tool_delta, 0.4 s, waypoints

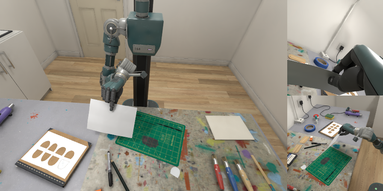R -118 466 412, -15 75 -65, -34 -65 -68, 0, tips 14 39 125, 17 52 126, 6 44 66, -10 41 59, -22 41 54. Camera 621, 3 69 73, 100 -4 0

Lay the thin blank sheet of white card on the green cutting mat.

R662456501507490510501t501509497i501493498m500500500r500500500l501500501
